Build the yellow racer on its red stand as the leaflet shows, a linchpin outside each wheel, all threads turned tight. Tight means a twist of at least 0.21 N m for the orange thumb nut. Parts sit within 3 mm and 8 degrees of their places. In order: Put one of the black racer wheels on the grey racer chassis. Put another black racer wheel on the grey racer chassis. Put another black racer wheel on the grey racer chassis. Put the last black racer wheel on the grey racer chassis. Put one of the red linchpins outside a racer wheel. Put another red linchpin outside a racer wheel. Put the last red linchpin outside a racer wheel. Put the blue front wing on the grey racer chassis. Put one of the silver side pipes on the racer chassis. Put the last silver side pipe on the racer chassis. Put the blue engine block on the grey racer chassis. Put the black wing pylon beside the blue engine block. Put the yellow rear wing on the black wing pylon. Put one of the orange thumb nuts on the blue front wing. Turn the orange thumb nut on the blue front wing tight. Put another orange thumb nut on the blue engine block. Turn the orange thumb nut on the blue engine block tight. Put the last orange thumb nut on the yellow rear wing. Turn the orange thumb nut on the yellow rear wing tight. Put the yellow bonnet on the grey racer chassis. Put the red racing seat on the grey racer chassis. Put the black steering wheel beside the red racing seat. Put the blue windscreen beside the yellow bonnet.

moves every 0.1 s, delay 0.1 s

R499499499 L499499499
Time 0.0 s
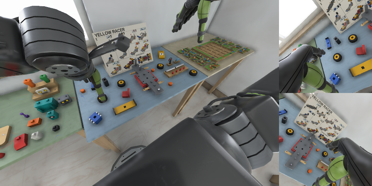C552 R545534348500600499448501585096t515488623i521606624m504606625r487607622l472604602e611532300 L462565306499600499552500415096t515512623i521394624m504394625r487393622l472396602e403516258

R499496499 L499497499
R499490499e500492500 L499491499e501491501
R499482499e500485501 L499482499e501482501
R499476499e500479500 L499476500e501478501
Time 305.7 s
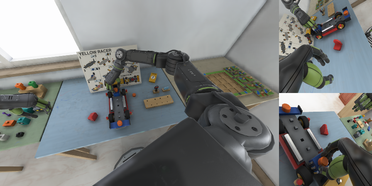C552 R461621354502600500415502447021t515530624i524565625m507566625r491540558l479541553e550562342 L385602300500600500415500447033t516477624i524430626m506429625r490459566l479461559e373556217

R501499500500539501500r499501499l500501499
R502499499500535501500
R502499499500531501500
R501499499500530500500r500502499l500500499e502481501
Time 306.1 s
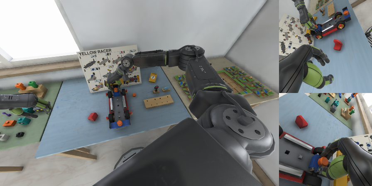C552 R461621354501600500400501502021t515530624i524565625m507566625r490541557l478542552e558555342 L385602300500600500415500447033t516477624i524430626m506429625r490459566l479461559e373556217

R501500498500531500500
R501500498500531500500
R501500498500532500500
R501500498500538500500
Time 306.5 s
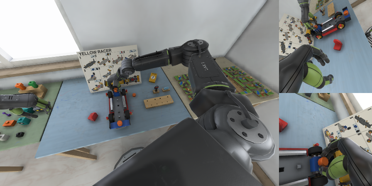C552 R461621354501600501412501547021t515530624i524565625m506566625r490543556l478542551e556552342 L385603300500600500415500447033t516477624i524430626m506429625r490459566l479461559e373556217

R501500498500545499500e474506503
R500500499500549499500
R500499499500551499500
R500500500500549500500t504512497
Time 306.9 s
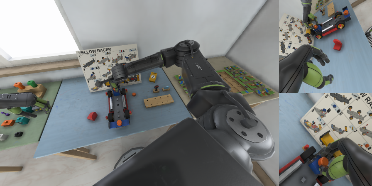C552 R460619354501600501461499592021t514530624i524565625m507566625r490543556l478542551e542554343 L385600300500600500415500447033t516477624i524430626m506429625r490459566l479461559e373555217

R500500500500543500500e461505496
R501499499499529499500
R501499499499513499500
hold
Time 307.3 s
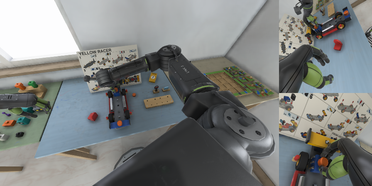C552 R460621354501600501513499599021t515529624i524564625m506566625r490543556l478542551e532557342 L385602300500600499415500447033t516477624i524430626m506429625r490459566l479461559e373556217

hold
R501499499t503511497i499495498m499495498
Rt502508498i499496499m499496499
Rt501506498i499497499m500497499
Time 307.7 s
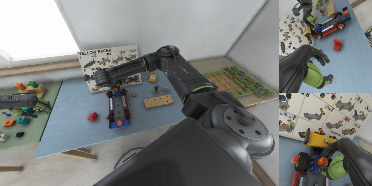C552 R460620354501600501515499599021t516529624i524565625m506566625r490543556l478542551e531557342 L385602300500600500415500447033t516477624i524430626m506429625r490459566l479461559e373556217

Rt500502500i500499500m501499500
R501499499t500499500i500501500m501501500
Rt500498500i500502500m500502500
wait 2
R501499500500496500500t500497500i500503500m500503500
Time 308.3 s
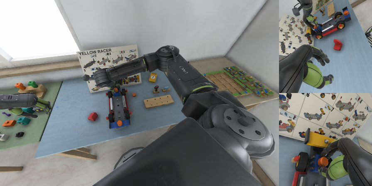C552 R460620353501600500515499599026t516527624i524568625m506568625r490543556l478542551e531557342 L385602300500600500415500447033t516477624i524430626m506429625r490459566l479461559e373556217

R502496500500483500500t500497500m500504500
R502494500500468500500
R503495499500457500500t500498500m500500499r500498504l500498504e537492503
R503498500500451500500m501500500e543491501 Le500502502
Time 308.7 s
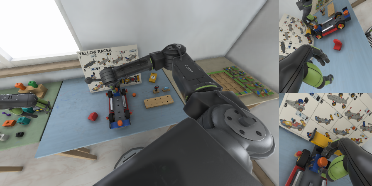C552 R460620354502600501471500596031t516524624i524570625m506570625r490542557l478541552e542555343 L385603300500600500415500447033t516477624i524430626m506429625r490459566l479461559e373556217

R502499501499450501500
R502500500499452501500m500502501r500500501e533493498
R501498500500458501500e520486498 Le500496501
R501499501500465501500r500500501 Le500501502
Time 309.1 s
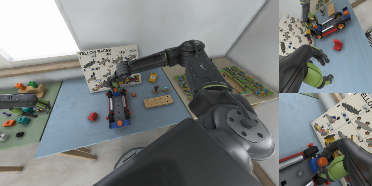C552 R460620354502600501415501553032t516523624i524570625m506571625r490541560l478540555e555550342 L385602300500600500415500447033t516477624i524430626m506429625r490459566l479461559e373556217

R501499501499468501500r500500502l501500502
R501498501499469501500r500500503l501500504
R501498502500470501500r500500503
R501499502501470500500t499499500
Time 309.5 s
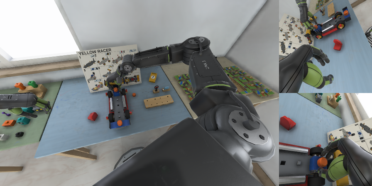C552 R461619354501600500400501508033t516523624i524570625m506571625r490541563l479540558e557550342 L385602300500600500415500447033t516477624i524430626m506429625r490459566l479461559e373556217

R501499500501467500500r500500502l500500501e493529500
R500499499500462500500e483535500
R501500500500458500500l500499501
R501500500500453500500r500499501
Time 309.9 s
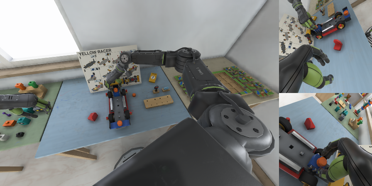C552 R461620354501600500412501453033t515523624i524570625m506571625r490541565l478539559e550562342 L385602300500600499415500447033t516477624i524430626m506429625r490459566l479461559e373556217

R500499500500450500500
R500500500500449500500
R501502499500449499500t500504500i499497500m500496500e438495490
R501502499501454499500i499498500m500498500
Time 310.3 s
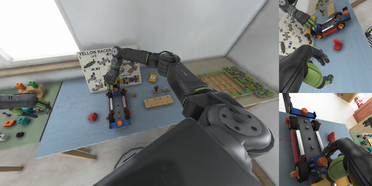C552 R461621354500600498469498405032t515523624i524570625m506570625r490540566l478539560e527563340 L385602300500600499415500447033t516477624i524430626m506429625r490459566l479461559e373556216

R500501501501462499500i500496500m500496500
R501501500501478499500t500503500i500495500m500495500
R502499500t500503500m500495500
Ri500499500
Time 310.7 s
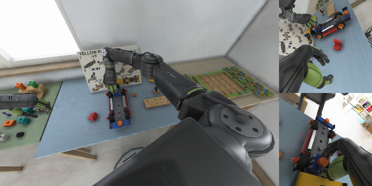C552 R461621353501600498504498400024t515527624i524566626m506566626r490540566l478539560e515563336 L385602300500600500415500447033t516477624i524430626m506429625r490459566l479461559e373556217

Ri500498499m500498499
Rt501507499i499495499m500495498r500500498l501501498
Rt502512497i499492498m500493497r500500497
Rt502512497m500492497r500500497l501500497
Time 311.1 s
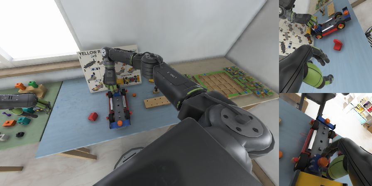C552 R461621354501600498504498400022t515529624i524565626m506565626r490540564l479539558e514563336 L385602300500600500415500447033t516477624i524430626m506429625r490459566l479461559e373556217

R502499501501502500500t502513497i499491498m500491497r500500497l500500497
R503499501501515500500r500500497e516498507
R503500501501531500500r500500497l500501498
R503500501501543500500t501511497r500500497l501501498
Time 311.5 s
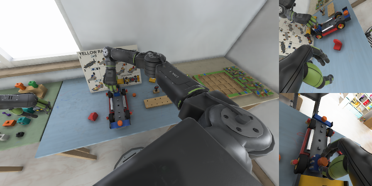C552 R461621354501600499482499402021t515529624i524565626m507565626r490540560l479540555e522562339 L385602300500600500415500447033t516477624i524430626m506429625r490459566l479461559e373556217

R503500501501550500500t502510497i499493498m499493498l500501498
R503500501500552500500t502508498i499494498m499494498r500501498l500501498e557498507
R503500500500551501500t502507498l500501498
R502499500501547501500r499501498
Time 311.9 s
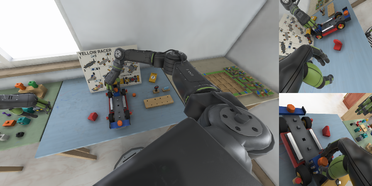C552 R461621354502600500419502441021t515529624i524565626m506565626r490541558l479541552e546562342 L385602300500600500415500447033t516477624i524430626m506429625r490459566l479461559e373556217

R502499500501543501500t502508498m500493498r499501499l500501499e531484500
R502500500500539501500t502511497i498492498m500492497
R503500499500535501500t502512497r500502499
R502499498500532501500e507480500
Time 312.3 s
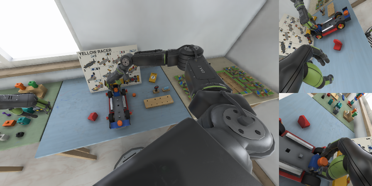C552 R461621354502600501400502497021t515529624i524565626m506564625r490542556l478542551e556555342 L385602300500600500415500447033t516477624i524430626m506429625r490459566l479461559e373556217

R502500498500531501500
R502500497500531500500m500493498
R502500497500531500500
R501500497500531500500t502510497i499493498
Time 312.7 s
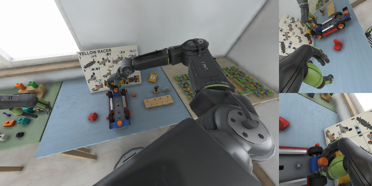C552 R461621354502600501410501543021t515529624i524565626m506565626r490543556l478542551e557551342 L385602300500600499415500447033t516477624i524430626m506429625r490459566l479461559e373556217

R501500497500536500500m500493497e484505502
R501500497500544500500
R500500497500549500500
R500500498500552500500t502511497i499492498e456507500
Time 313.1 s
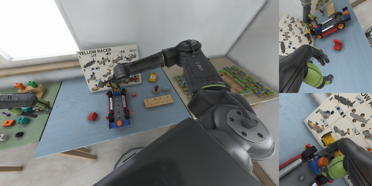C552 R460620354501600501453500588021t514529624i524565626m507565626r490543556l478542551e547553343 L385602300500600500415500447033t516477624i524430626m506429625r490459566l479461559e373556217

R500501499500549499500t504511497m499492497
R500500499500543499500
R500499498500529500500i498493498
R500499498500512500500
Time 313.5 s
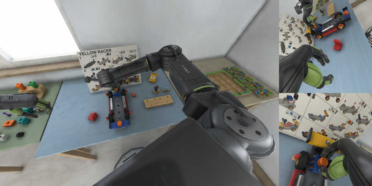C552 R460621354501600501512499599021t515528624i524564625m506564625r490543556l478542551e532557342 L385603300500600499415500447033t516477624i524430626m506429625r490459566l479461559e373556217

hold
Rt503513497
Rt502512497
Rt501506499i499497499m500497499
Rt500499500i500500499m500501500
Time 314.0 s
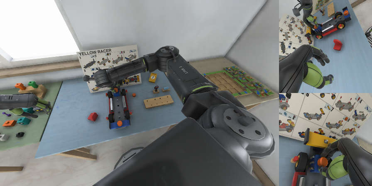C552 R460621354501600501515499599022t515528624i524565626m506565626r490543556l478542551e531557341 L385603300500600500415500447033t516477624i524430626m506429625r490459566l479461559e373556217

Rt500497500i500502500m500502500
Ri500502500m500502500
hold
hold
R501497500500491500500t500498500i500503500m500503499e508493502
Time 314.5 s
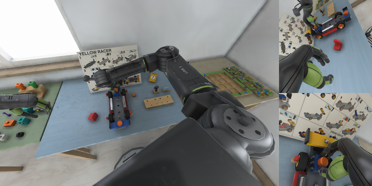C552 R460621353501600501514499599027t515526624i524567626m506568626r490543556l478542551e531557341 L385603300500600500415500447033t516477624i524430626m506429625r490459566l479461559e373556217

R502494500500475500500
R503494500500462500500i500502500
R503497499499454500500t500499500i500501500m500502500r500498502l500499502e542491503
R502499500499450500500i500501500
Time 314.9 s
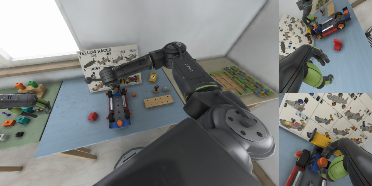C552 R460619354502600501472500596031t515524624i524570626m506569625r490543556l478542551e544552343 L385602300500600500415500447033t516477624i524430626m506429625r490459566l479461559e373556217

R501499500499450501500m500503501r500499502
R502499500499454501500e526489498 Le500500502
R502499501500462501500r500500502l500500501
R501498501500468501500m500499500r500499504l501498503
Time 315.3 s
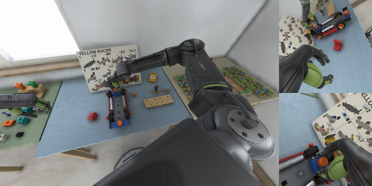C552 R460619354502600501415502553033t515524624i524571626m506572625r490541558l478541553e555549342 L385602300500600499415500447033t516477624i524430626m506429625r490459566l479461559e373556217

R501499501500470501500r500499504l500499502
R501498502500470501500r500500504l500500502
R501499502500470500500r500501503l500500502
R500499501500469500500t500499501r500500502e496525500
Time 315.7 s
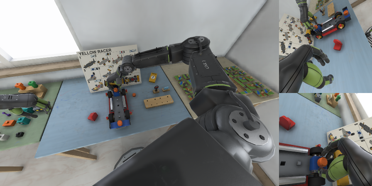C552 R461620354502600501400502509032t515524624i524571626m506571625r490541563l478540556e556550342 L385602300500600500415500447033t516477624i524430626m506429625r490459566l479461559e373556217

R500499500500465500500r500500502l500500502e489537500
R501499500500460500500l501500502e480536499
R502500500500456500500r500500501
R501499500500452500500
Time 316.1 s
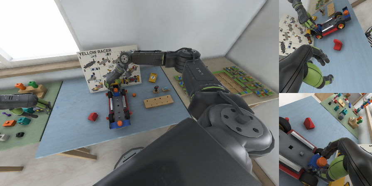C552 R461620354502600500411502455033t515523625i524571626m506571625r490541566l478540559e548564342 L385602300500600499415500447033t516477624i524430626m506429625r490459566l479461559e373556217

R500500500500449500500l500499501
R500501500500448500500
R500502500500451500500t500504499i500498500m500499500e438491489
R500502500501457499500t501509498i500496499m500497499r500500499l500500499
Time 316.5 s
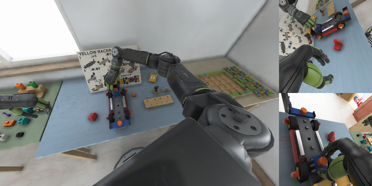C552 R461621354500600498467498405033t515523625i524571626m506571625r490541566l479539560e524564339 L385602300500600499415500447033t516477624i524430626m506429625r490459566l479461559e373556216

R501500500502468499500t500506500i500494500m500495500r500499500l501500500
R502500500501485499500m500495500
R503499500501496499500t500497500i500499500m500496500r500500501
Rt500503499i499498499m500499499
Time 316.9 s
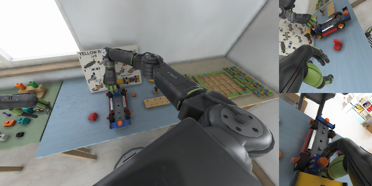C552 R461621354501600498504498400024t515528625i524567626m506567625r490540566l479539560e514563336 L385603300500600500415500447033t516477624i524430626m506429625r490459566l479461559e373556217

Rt501509498i499496499m500498499r500500498l500500498
Rt501514497i499494499m500495498r500500497
R501499500500507500500t501508498i500495499m500496499r500500497l501500497
R502499500501522500500t500507498m500496498r500500497l501500497
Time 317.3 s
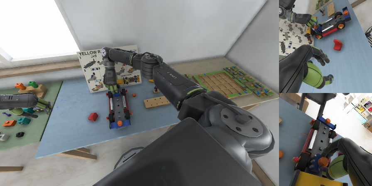C552 R461621354502600499503498400021t515530624i524566625m506566625r490540564l479539558e515563336 L385603300500600500415500447033t516477624i524430626m506429625r490459566l479461559e373556217

R502500499501536500500m500495498r500500497e543504513
R502500500501545501500t501508498i499494498r500500497l500500498
R502499500500550501500t502510497m500494498r500500497l500500498e557500510
R501499500500552501500t502511497i498494498l500500498
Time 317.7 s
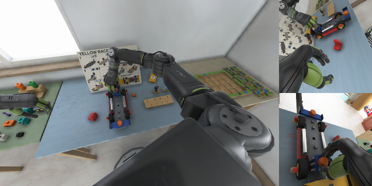C552 R461622354502600500449501414021t515530624i524566625m506566625r491540560l479539555e537564342 L385602300500600500415500447033t516477624i524430626m506429625r490459566l479461559e373556217

R501499499500550501500r500501497l500501498
R501499499501545502500l500501498e539491500
R501499499501541501500
R501499499500537501500r499501499l500501499e517481500
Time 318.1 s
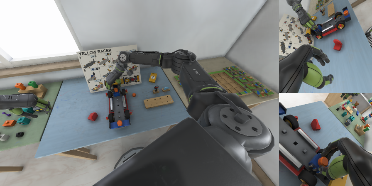C552 R461621354502600501405502469021t515530624i524566625m506566625r491540557l479540552e554560342 L385602300500600500415500447033t516477624i524430626m506429625r490459566l479461559e373556217

R501499499500533501500
R501499498500531501500
R501499498499532500500r500502499l500501499
R501500498499532500500e496494501 Le500500502
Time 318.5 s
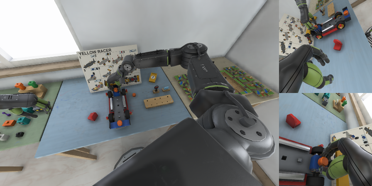C552 R461621354502600501402501520021t515530624i523566625m506566625r490541557l478541551e558553342 L385602300500600499415500447033t516477624i524430626m506429625r490459566l479461559e373556217

R500500498500533500500
R500500498500537500500
R500500498500543500500
R500500499500548499500e466508502
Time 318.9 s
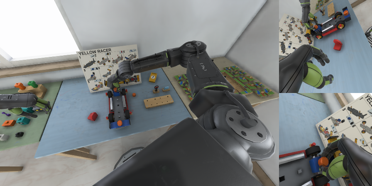C552 R460621354501600501427500568021t514530624i523566625m506566625r490543556l478542551e552554342 L385602300500600500415500447033t516477624i524430626m506429625r490459566l479461559e373556217

R500500499500551499500
R500500500500551499500e454508498
R501500500500545499500t505510497 Le500504502
R501499499500534500500e469505496
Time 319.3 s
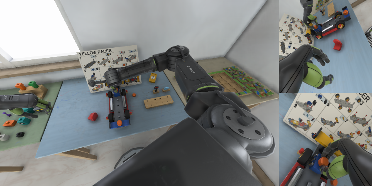C552 R460621354501600501491499600021t513530624i523566625m507567625r490543556l478542551e535559342 L385603300500600500415500447033t516477624i524430626m506429625r490459566l479461559e373557217

R501499499499518499500
R501499499499506499500
hold
hold
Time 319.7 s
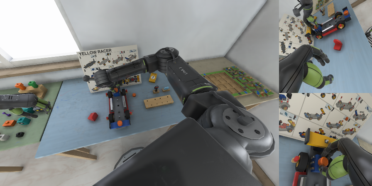C552 R460621354501600501515499599021t516530624i523566625m506566625r490543556l478542551e531559341 L385603300500600499415500447033t516477624i524430626m506429625r490459566l479461559e373556217

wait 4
Rt501507498i500496499m500496499
Rt500501500i500499500m500499500
R502498499500494500500t500498500i500502500m500502500
R502495499500479500500t500496500i499503500m500503500
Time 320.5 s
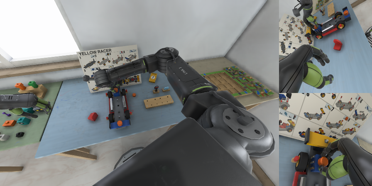C552 R460621353501600501514499599023t516529624i524567625m506567625r490543556l478542551e532558342 L385602300500600500415500447033t516477624i524430626m506429625r490459566l479461559e373556217

R502494499500465500500t500497500
R502495499500455500500i500501500e539492503
R503498500499450501500e543490502 Le501504501
R502499500499450501500m500501500
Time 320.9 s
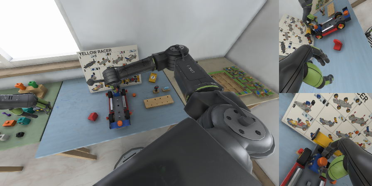C552 R460620354502600501458500591028t516526624i523570625m506569625r490543556l478542551e548555343 L385603300500600500415500447033t516477624i524430626m506429625r490459566l479461559e373557217

R502500500500453501500i500499500e529491498
R501499500500459501500
R501498501499466501500
R501498501499468501500
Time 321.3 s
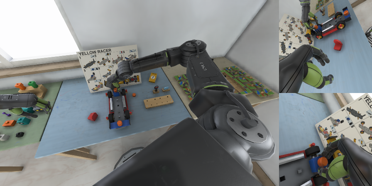C552 R461620354502600501411501545029t516526624i523569625m506570625r490543556l478542551e557551342 L385602300500600500415500447033t516477624i524430626m506429625r490459566l479461559e373557217

R502498502500469500500t500499500
R502499502501470500500t500498500i500501500r500499502l500499501
R500499501500469500500r500498506l501498505e495518500
R500499500500465500500i500501500e488532500
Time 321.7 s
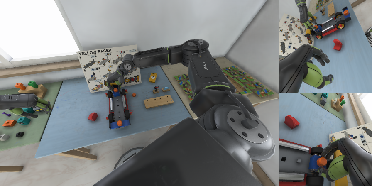C552 R461620354502600501400502499030t516525624i523569625m506570625r490542557l478541551e556554342 L385602300500600500415500447033t516477624i524430626m506429625r490459566l479461559e373557217

R501500500500460500500r500499504
R501501500500456500500t500499500r500499503l500500503
R500497500500452501500r500500502
R500499499500449500500r500500502
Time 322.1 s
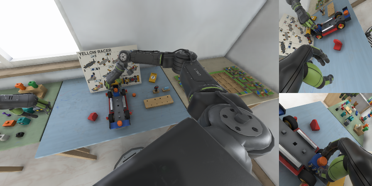C552 R461620354501600500420501440032t515524624i523570625m506570625r490540563l479540557e544564342 L385602300500600500415500447033t516477624i524430626m506429625r490459566l479461559e373557217

R500501500500448499500r500500502l500500502
R501503500500451499500r500500502e438495489
R501502500500457500500t500504500i500498500m500498500r500500501
R501501500501467500500t500503500i500496500m500495500r500500501
